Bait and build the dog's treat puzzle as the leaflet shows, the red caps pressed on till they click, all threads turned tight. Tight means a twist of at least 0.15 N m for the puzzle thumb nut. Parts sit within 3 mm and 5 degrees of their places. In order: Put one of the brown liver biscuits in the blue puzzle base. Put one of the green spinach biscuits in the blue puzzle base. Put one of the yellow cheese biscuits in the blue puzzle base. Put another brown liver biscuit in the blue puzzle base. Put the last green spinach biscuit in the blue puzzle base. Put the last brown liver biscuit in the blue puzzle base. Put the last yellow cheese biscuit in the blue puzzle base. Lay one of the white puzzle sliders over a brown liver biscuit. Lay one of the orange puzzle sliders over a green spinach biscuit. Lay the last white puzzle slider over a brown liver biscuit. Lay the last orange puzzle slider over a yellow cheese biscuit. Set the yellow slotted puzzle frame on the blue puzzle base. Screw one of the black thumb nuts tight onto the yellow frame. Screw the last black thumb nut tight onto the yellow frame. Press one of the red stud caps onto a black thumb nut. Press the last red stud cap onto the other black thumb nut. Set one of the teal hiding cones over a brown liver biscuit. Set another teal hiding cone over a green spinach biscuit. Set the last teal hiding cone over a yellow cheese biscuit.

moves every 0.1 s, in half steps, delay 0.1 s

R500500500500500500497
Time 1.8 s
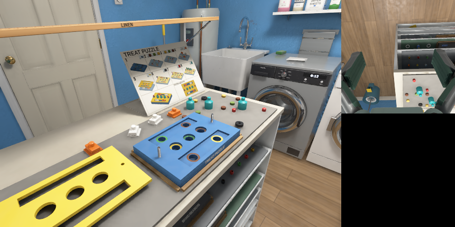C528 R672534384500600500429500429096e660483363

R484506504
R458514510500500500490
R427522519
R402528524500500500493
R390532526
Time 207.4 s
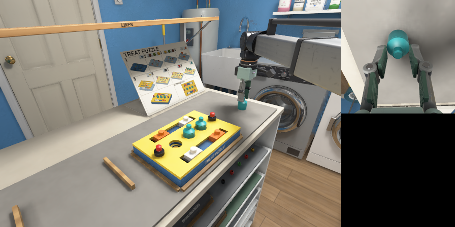C528 R577582440500600500429500429033e577525414

hold
hold
hold
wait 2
R492474493
R483450484
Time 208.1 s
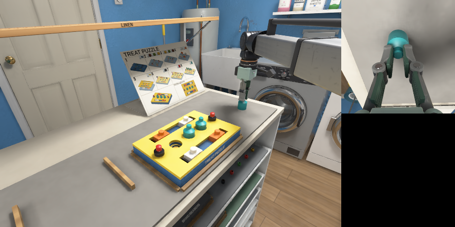C528 R577582440500600500429500429014e577525415

R462434463
R443436443
R426446427
R420454419
R416464417
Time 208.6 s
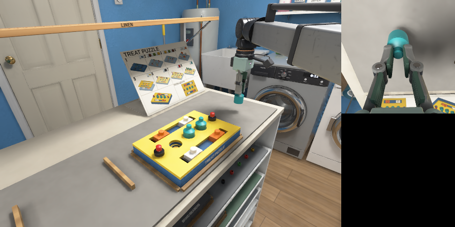C528 R567569430500600500429500429014e569514405

R414470417
R414474416
R414478416
R413480414
R414480416
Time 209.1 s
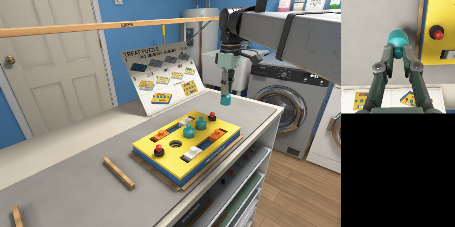C528 R548562411500600500429500429014e552508386

R414480416
R414480416
R413480414
R413480414
R413482414
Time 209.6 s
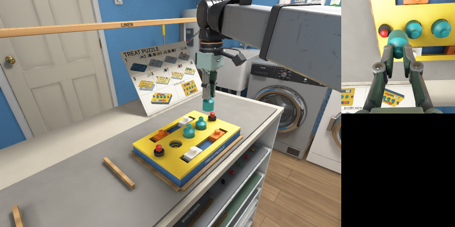C528 R526557389500600500429500429014e532503364

R414484416
R414500417
R418518420
R435546436
R453562454
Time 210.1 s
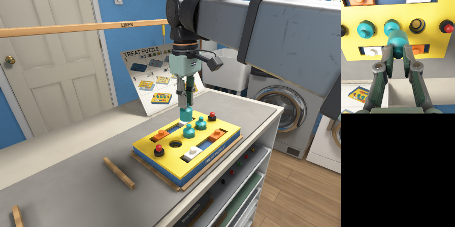C528 R508556372500600500429500429014e519503349

R475564477
R488556488
R496534496
hold
hold
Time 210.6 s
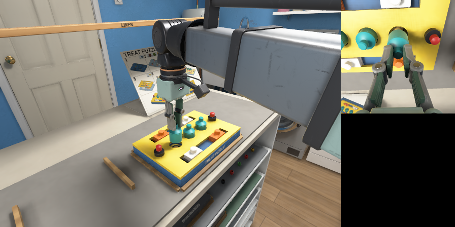C528 R501569365500600500429500429014e514514344

hold
R501506502
R501514502
R501522502
R500526500
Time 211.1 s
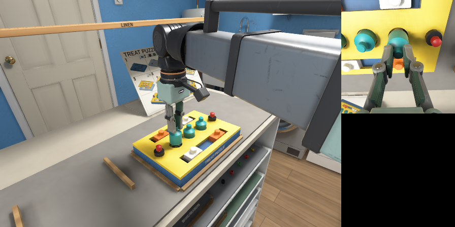C528 R501571365500600500429500429014e514515344

R500526500
R500520500
R500514500
R500508500500500500510
hold
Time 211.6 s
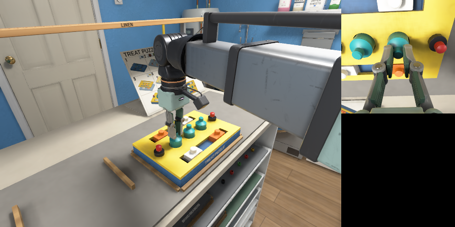C528 R501575365500600500429500429014e514519344

hold
hold
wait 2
R502476499
R506450495500500500540
R522428478500500500540
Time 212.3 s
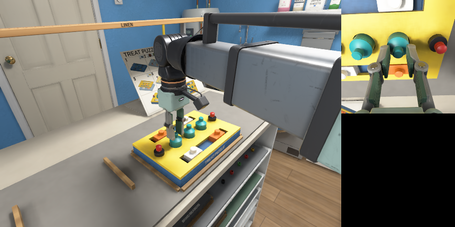C528 R501575365500600500429500429025e514519344

R539424461500500500540
R548428452500498500540
R549436451500498500540
R541450457500500500530
R532462466
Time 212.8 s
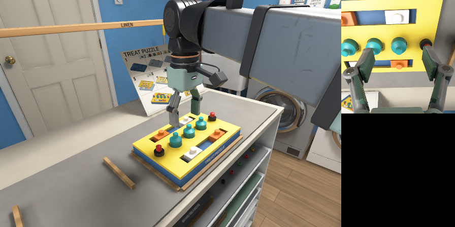C528 R509558358500600500430500429080e521505336

R520478481
hold
hold
hold
hold
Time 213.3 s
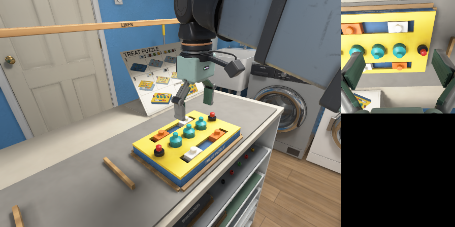C528 R514553353500600500429500429096e525501331

hold
hold
hold
hold
hold
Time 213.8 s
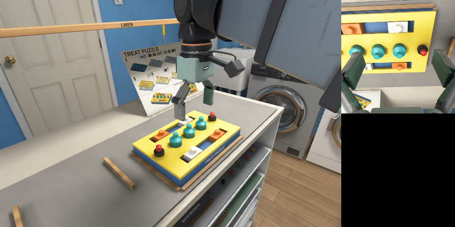C528 R514553353500600500429500429096e525501331

hold
hold
hold
hold
hold
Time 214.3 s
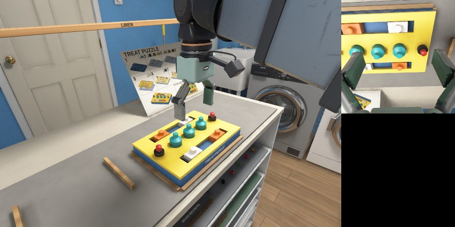C528 R514553353500600500429500429096e525501331

done
